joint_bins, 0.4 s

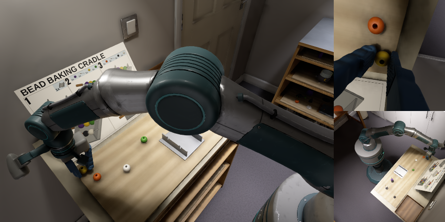R joints -13 61 62 0 57 32, 732 157 39, 1 1 -100, 34 94 1, 24. Torso joints 227. Camera 306 313 661, 35 -61 -71, -88 -48 -2

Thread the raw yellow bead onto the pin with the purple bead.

146 92 182 128 110 110 64 128
